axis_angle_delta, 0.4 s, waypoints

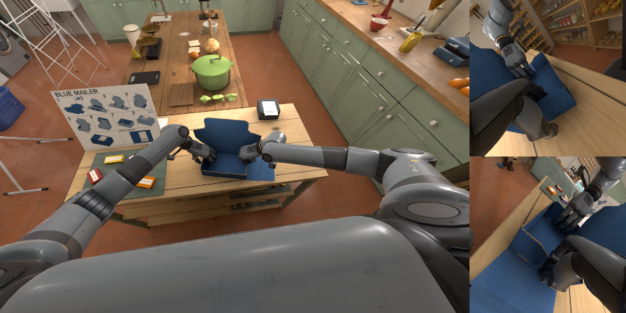R 492 -122 799, 12 -3 -99, 25 97 0, 0, tips 16 36 123, 24 48 124, 6 49 124, -13 50 120. L 514 87 808, 0 0 -100, 19 98 0, 41, tips 16 -20 124, 26 -77 125, 6 -79 124, -15 -78 121. Head -8 59. Camera 114 -10 1493, 51 -7 -85, -14 -99 0

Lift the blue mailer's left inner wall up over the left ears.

right position: 0.0 -0.2 -1.2; rotation: -0.82 0.56 0.11 0.5; thumb: 0.6 3.8 -2.1; index: -0.2 -2.1 -1.2; middle: 0.0 -1.0 -0.6; ring: 0.0 -0.2 -0.1
left position: 0.2 0.0 -0.5; rotation: -0.49 0.87 0.06 0.4; gripper: 3.6; thumb: 0.0 -0.6 0.0; index: 0.0 -0.1 0.0; middle: 0.0 0.0 0.0; ring: 0.0 0.0 0.0
